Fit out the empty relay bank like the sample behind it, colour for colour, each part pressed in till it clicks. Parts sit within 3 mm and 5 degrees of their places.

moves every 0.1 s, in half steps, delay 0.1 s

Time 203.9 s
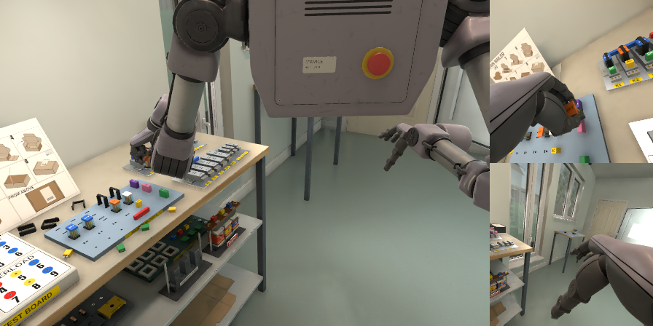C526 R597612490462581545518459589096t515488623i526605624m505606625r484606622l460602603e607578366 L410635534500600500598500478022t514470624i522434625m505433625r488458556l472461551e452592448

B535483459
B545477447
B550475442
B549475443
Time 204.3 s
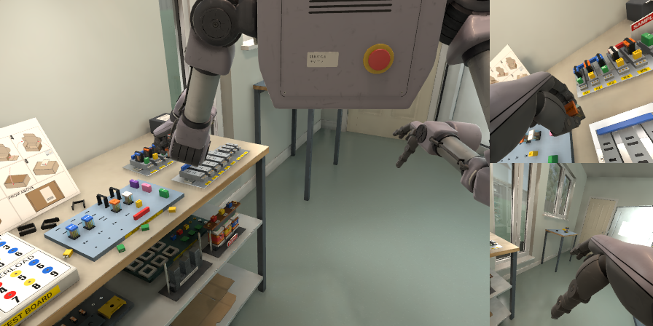C526 R611612496467581549528458587096t515488623i526605624m505606625r484606622l460602603e609578371 L430635558500600501595500468022t514470624i522434625m505433625r488458556l472461551e463592468

B542480451
Lt506465484r500499499l500499500 B530486465
B515493482
hold
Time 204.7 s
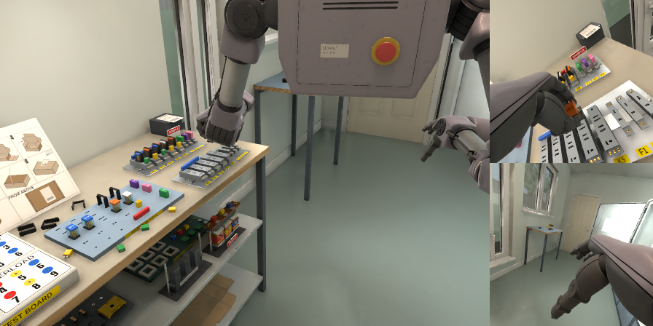C526 R632612502475581553540458582096t515488623i526605624m505606625r484606622l460602603e612578378 L462635590500600500589500455022t514470624i522434625m505433625r488457556l472461551e481592495

hold
hold
hold
hold
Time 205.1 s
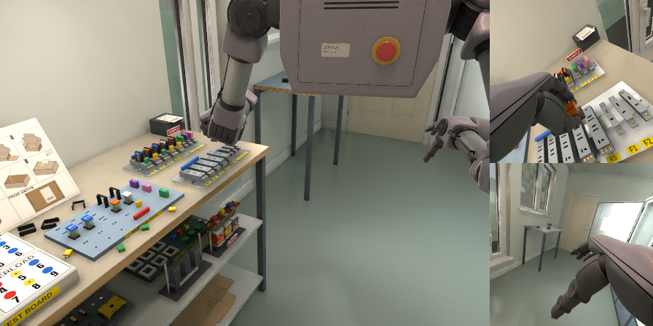C526 R633612502475581553540459582096t515488623i526605624m505606625r484606622l460602603e612578379 L463635590500600500589500454022t515470624i522434625m505434625r488457555l472460551e482592497

hold
L508520501500502500500
L516542500500504500500
L514552498500504500500
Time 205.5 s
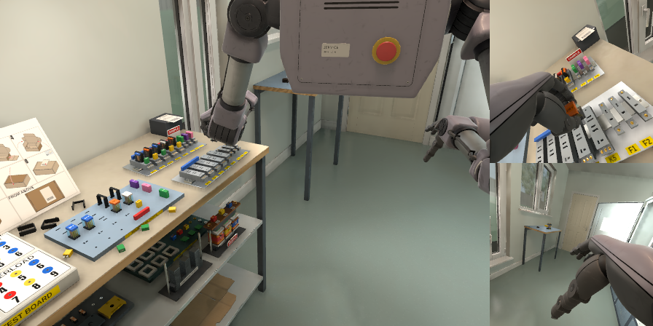C526 R633612502475581553540459582096t515488623i526605624m505606625r484606622l460602603e612578379 L464636591500600500589500454022t515470624i522434625m505434625r488457555l472460551e483593496

L506548498
L500530500
L500514500
hold
